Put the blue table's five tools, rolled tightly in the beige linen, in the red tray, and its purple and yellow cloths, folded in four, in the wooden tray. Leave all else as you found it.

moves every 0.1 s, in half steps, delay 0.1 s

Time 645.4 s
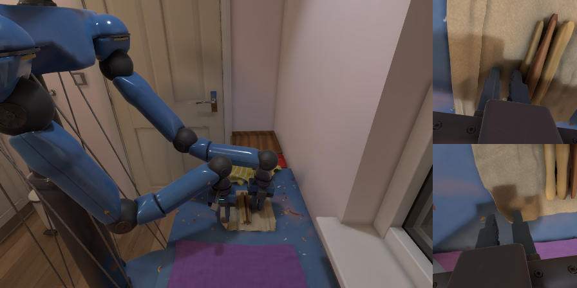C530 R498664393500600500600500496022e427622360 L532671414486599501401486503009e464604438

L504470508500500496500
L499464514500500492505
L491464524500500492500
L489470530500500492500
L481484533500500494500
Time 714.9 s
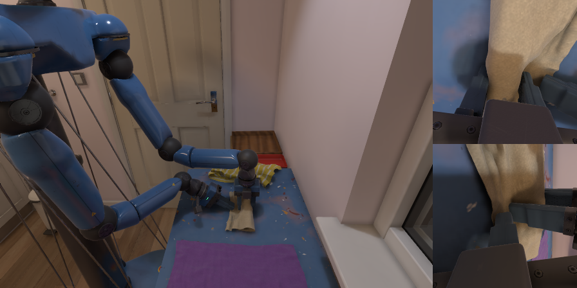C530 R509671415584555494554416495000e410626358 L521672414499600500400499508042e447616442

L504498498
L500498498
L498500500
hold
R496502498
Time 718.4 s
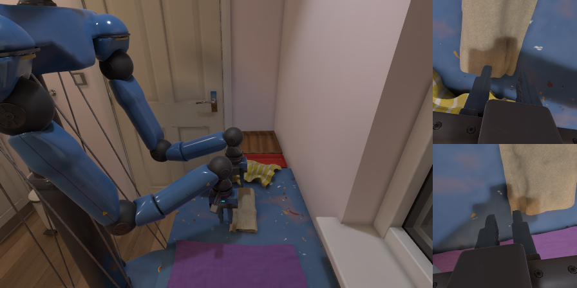C530 R501663390505600499599495489022e427623359 L512660436504600499400504504036e434622451

L483516517
L488510509502500500496
hold
L500500500500500500496
hold
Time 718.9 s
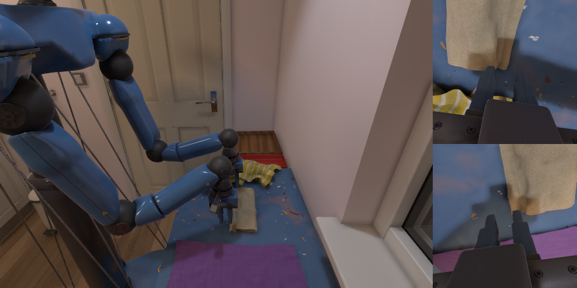C530 R501663390505600499599495489022e427623359 L509662438505600500400505504024e430623452

R500502500 L500502500
R506508500500500502500 L500510498500500502500
R512516497500500504500 L502518496
R516518497500498504500 L502522496500500504500
R514516497500498504500 L502522496500500506497
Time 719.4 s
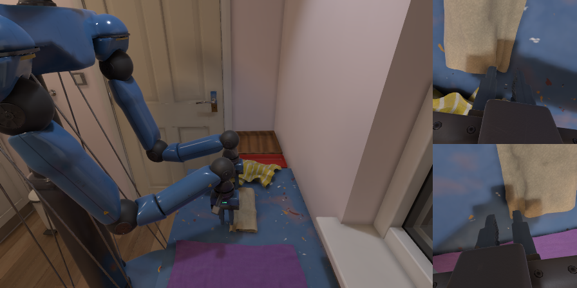C530 R503666390503600499599497489022e429622360 L510665437504600500400504504024e431623452

R508516498500500504500 L502518498500500504500
R504516500502500504500 L500516498500500504497
R502514500 L498516498
R500514500500498500500 L500514500
R500514500 L500514500
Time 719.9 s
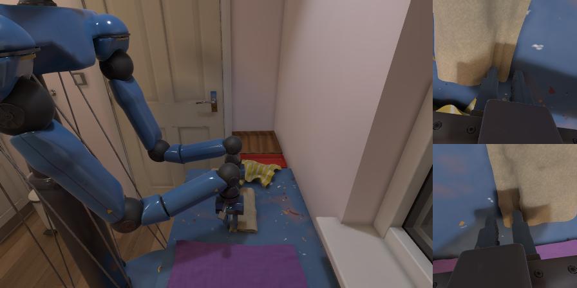C530 R505671390500600500600500490022e431621360 L510671437500600500400500504021e432623452

R500514500 L500512500
R500510500 L498510500
R500506500 L498508500
hold
hold
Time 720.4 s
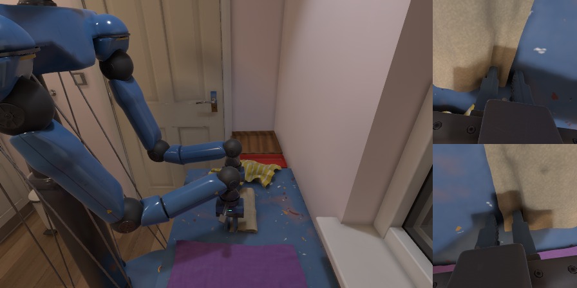C530 R505673390500600500600500491022e431621360 L510673437500600500400500504021e432623452

R500502500500500502496 L500504500500500500497
hold
R502502500500500500496 L502504500500500502496
R504502500 L504504500
R504502500500500500496 L504504500500500500496
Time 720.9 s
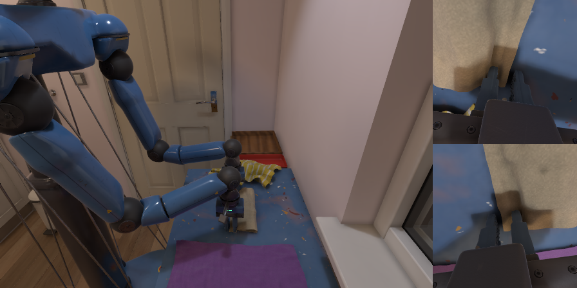C530 R505673390500600500600500491018e431621360 L510673437500600500400500504017e432623452

R506502500 L506504500
R508502498500500502496 L506504500500500500497
R508502498 L506504500
R506502500500500500497 L506504500500500502497
hold
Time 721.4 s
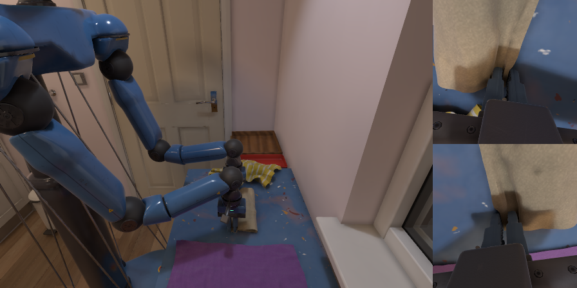C530 R506673389500600500600500491005e433621360 L512673437501600500400501504004e434622451

R500504500500500500504 L500504502500500500506
hold
R502502500500502500495 L500504502500500500504
R502502500500502500497
R502502500500500500497 L502504500500500502500
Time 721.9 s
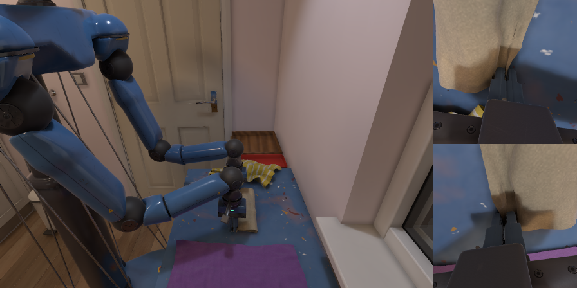C530 R507673389500600500600500490007e433621360 L512673437501600500400501504008e433623451

hold
R500504498500500500505
hold
R500502500498500500497 L500504502500500500497
hold
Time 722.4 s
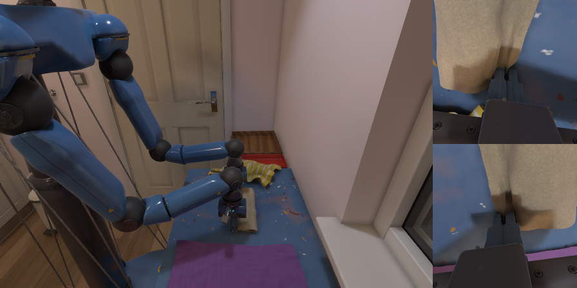C530 R507673389500600500600500490004e433621360 L512673437500600500400500504002e434622451

R500502500500500502500 L498504500500500500504
R500502500500500502507
R500502500500500500500
hold
R500502500500500500505 L500504500500500502497
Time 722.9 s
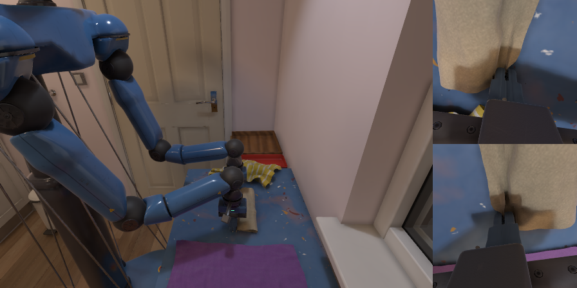C530 R507673389500600500600500491003e433621360 L512673437501600500400501504003e434622451

hold
hold
L498504502500500500505
L498502502
R502498500500500498500 L500498500500500500500
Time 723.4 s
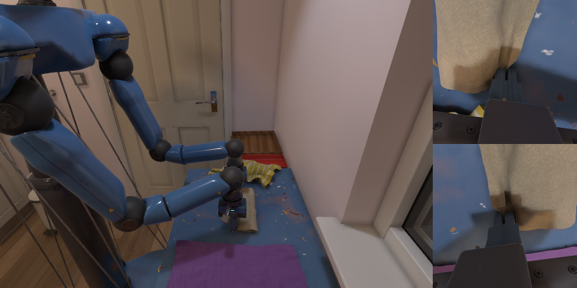C530 R507673389500600500600500491003e433621360 L512673437501600500400501504002e434622451

R502492500 L500494500500500498500
R502486500500500496500 L500486500
R500480500 L500480500500500496500
R500478498500500498500 L502476500
R500482498500500498500 L500482500500500498500
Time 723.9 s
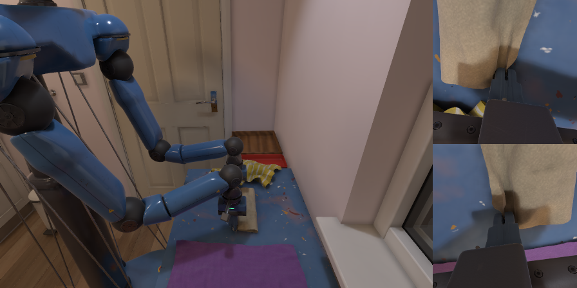C530 R507670389503600500600497491003e432621360 L512670437503600500400503504002e433623452

R500490500 L500490500
hold
hold
hold
R502490500498500496500 L502490500500500496500
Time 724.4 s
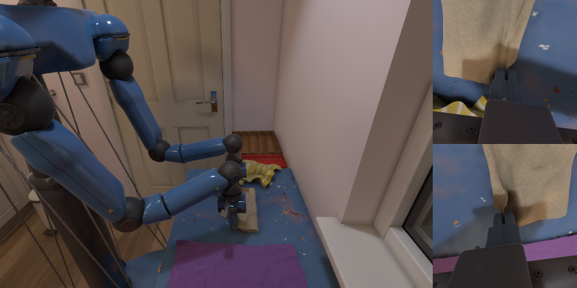C530 R507668389503600500600497491003e432621360 L512668437503600500400503504002e433623452

R502480498498500494500 L502478500500500494500
R502476498500498494500 L502474500500500494500
R504476500500498494500 L504476502500500494500
R506476500500500494500 L504476502500500494500
R508476500500500492500 L504476500500500494500
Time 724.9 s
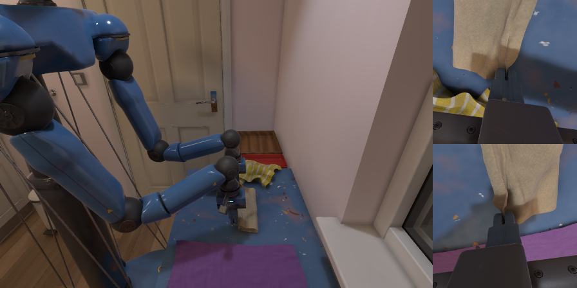C530 R508662389509600499599491491002e431621360 L513661437510600499401510504002e432623452

R508476500500498492500 L506476500500500492500
R506476500498498494500 L506476500500500492500
R508474500498500494500 L508476500500500494500
R512474499500500492500 L512476499500500494500
R516474499500500492500 L516474499500500492500
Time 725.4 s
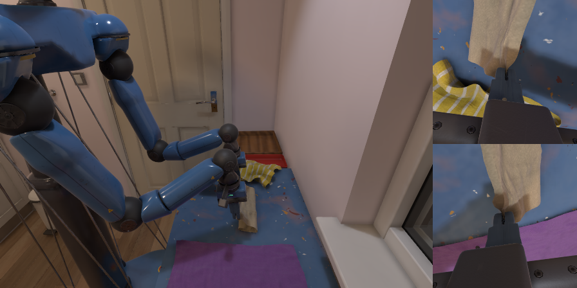C530 R511655389516599499598484492002e431621361 L516655437516599499401516504002e432623452

R518474499500500494500 L518474499502500492500
R520474499500500494500 L520474499502500494500
R520474499500500492500 L520476499500500494500
R520478499500500492500 L520480499500500494500
R520480499500500494500 L518482499500500494500
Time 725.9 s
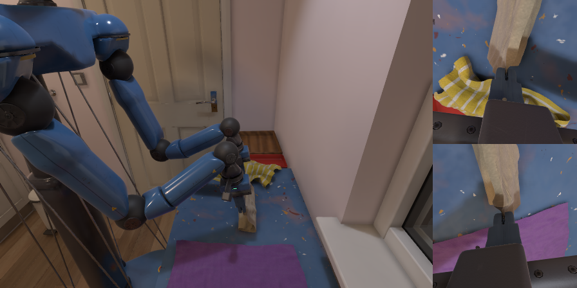C530 R516648389523597498597477492002e434620362 L521648436522597499403522504002e436622451

R518484499500500496500 L516486499500500494500
R516486499 L514488499
R516486499500500498500 L514490499
R516488499 L514492499
R516490497500500498500 L512492499500500498500
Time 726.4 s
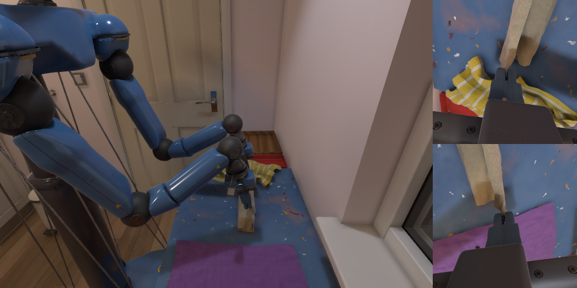C530 R522644389525597498597475492002e438618363 L526645436525597499403525504002e439621450

R514492497 L510494500
R508496500 L510494500
L510496500
hold
hold
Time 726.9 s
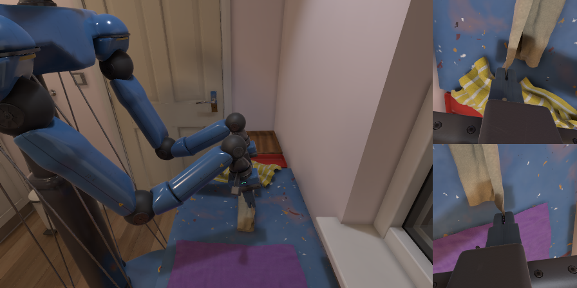C530 R523643389525597498596475492002e440617363 L528644436526597499403526504002e441620450

hold
hold
hold
hold
hold
